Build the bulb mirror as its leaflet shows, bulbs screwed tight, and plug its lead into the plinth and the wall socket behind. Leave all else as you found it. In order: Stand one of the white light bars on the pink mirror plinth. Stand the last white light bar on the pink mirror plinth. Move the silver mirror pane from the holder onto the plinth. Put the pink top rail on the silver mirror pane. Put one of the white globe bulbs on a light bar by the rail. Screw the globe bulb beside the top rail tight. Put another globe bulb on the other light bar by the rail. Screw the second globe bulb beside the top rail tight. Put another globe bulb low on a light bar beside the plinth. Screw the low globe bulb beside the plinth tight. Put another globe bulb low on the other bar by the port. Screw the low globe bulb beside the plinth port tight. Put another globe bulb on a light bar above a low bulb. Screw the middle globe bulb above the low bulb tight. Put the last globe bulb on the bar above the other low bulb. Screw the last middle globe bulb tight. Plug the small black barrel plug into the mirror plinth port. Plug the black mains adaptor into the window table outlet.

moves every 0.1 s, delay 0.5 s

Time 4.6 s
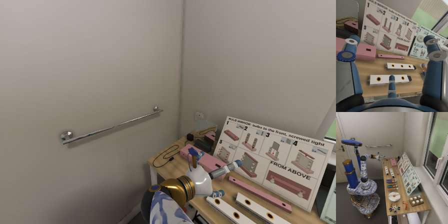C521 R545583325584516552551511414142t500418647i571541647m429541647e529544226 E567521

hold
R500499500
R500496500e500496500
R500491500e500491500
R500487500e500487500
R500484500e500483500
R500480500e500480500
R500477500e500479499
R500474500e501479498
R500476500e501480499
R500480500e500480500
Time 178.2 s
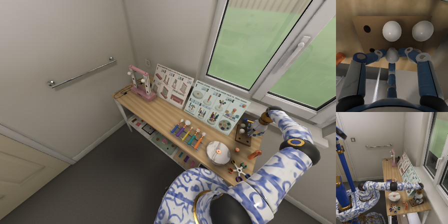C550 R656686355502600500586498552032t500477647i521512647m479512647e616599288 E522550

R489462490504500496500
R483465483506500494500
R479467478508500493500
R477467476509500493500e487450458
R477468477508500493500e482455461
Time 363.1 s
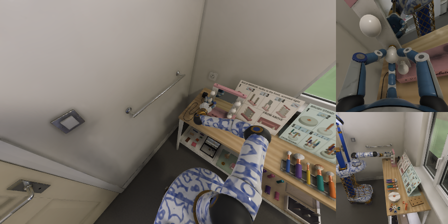C550 R585660416552512584532589468027t500477646i519509646m482510645e598612310 E522550

Rt500503499i496498499m502498499
Rt500499500i501500500m499500500
Rt500499500i501501500m499501500
Rt500498500i501501500m498501500
R500500500t500498500i502501500m498501500
Rt500496500i503502500m497502500
Rt500498500
Rt500498500i503502500m497502501
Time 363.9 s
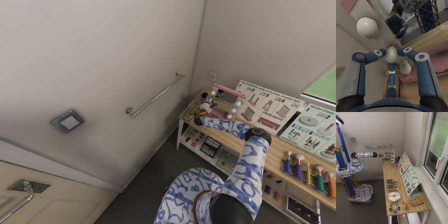C550 R585660416551510585529591471031t500476646i521510646m481511646e600615309 E522550

Ri502502500m497502501
R500500500498500497500t500499500i501502500
R499499501486501480500t500499500
R499498501473501462500
R498498501466500454500
R499499501465500453500e469475517
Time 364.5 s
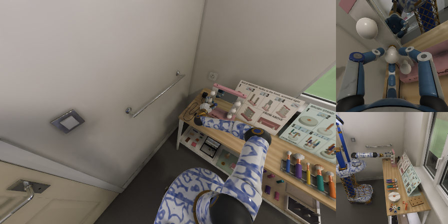C550 R585660416551510585529591471038t500472646i524512646m478513646e599615309 E522550

R499498501466500452500
R498499501466500452500
R498500501467499454500
R499500501466499454500
R500500501465499453500e473493508
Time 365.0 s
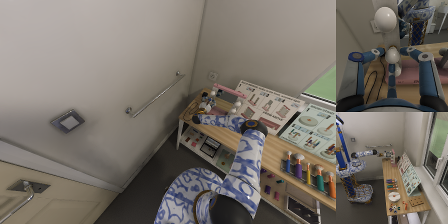C550 R585660416557513581565553446042t500471646i525514646m475514646e591605315 E522550

R499501501465498454500
R500501500465497455500
R499501500465497454500
R500501499464497455500
R500501500464498455500
